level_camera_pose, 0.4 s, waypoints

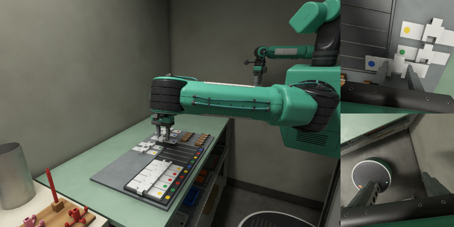R 591 198 1212, 0 100 0, 61 0 79, 110. L -50 398 840, -1 100 1, -88 -1 47, 41. Base. Camera 465, -1 30 95, 100 4 0
R648550553500600500561500579110 L487599460499600501412499547041 B500500500

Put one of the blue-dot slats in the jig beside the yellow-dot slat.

R648549553500600500561500579110 L493600431501600500411501546031
